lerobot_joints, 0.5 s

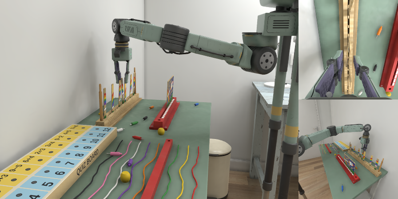R joints -32 103 87 76 -102 -96 44, 817 -73 914, 0 0 -100, -100 -1 0, 25. Torso joints 610. Base. Camera 395 1236 1145, 21 -95 -23, -98 -22 0
{"j1.pos": -32.3, "j2.pos": 103.3, "j3.pos": 86.7, "j4.pos": 76.5, "j5.pos": -102.3, "j6.pos": -96.1, "j7.pos": 44.4, "grip.pos": 21, "t1.pos": 610.1, "forward.pos": 0.0, "left.pos": 0.0, "turn_left.pos": 0.0}

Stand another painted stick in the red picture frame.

{"j1.pos": -32.3, "j2.pos": 103.4, "j3.pos": 86.7, "j4.pos": 76.6, "j5.pos": -102.2, "j6.pos": -96.1, "j7.pos": 44.4, "grip.pos": 0, "t1.pos": 610.0, "forward.pos": 0.0, "left.pos": 0.0, "turn_left.pos": 0.0}
